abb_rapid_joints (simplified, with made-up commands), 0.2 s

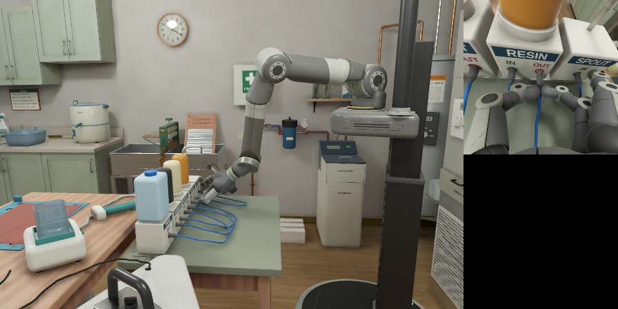R joints -43 76 -21 105 28 -47 116, 679 182 775, 77 5 -64, 21 -96 17, 1, tips 0 -14 157, 30 98 175, 0 10 160, -30 103 173. Torso joints 874. Camera -15 1428 1276, 40 -89 -21, -92 -40 -2
MoveAbsJ [-43.2,76.0,-21.5,104.6,27.8,-47.5,115.6], v10, fine, tool0;
g_MoveTo 0.7;
Set_thumb [0.0,-13.7,156.6];
Set_index [30.3,97.6,175.4];
Set_middle [0.0,10.4,159.7];
Set_ring [-30.3,103.3,173.2];
Set_torso [873.7];

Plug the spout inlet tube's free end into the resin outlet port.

MoveAbsJ [-42.7,76.8,-21.9,101.2,27.3,-45.3,114.7], v80, fine, tool0;
g_MoveTo 0.3;
Set_thumb [0.0,0.4,149.3];
Set_index [30.3,96.7,175.9];
Set_middle [0.0,-13.5,145.2];
Set_ring [-30.3,107.8,169.9];
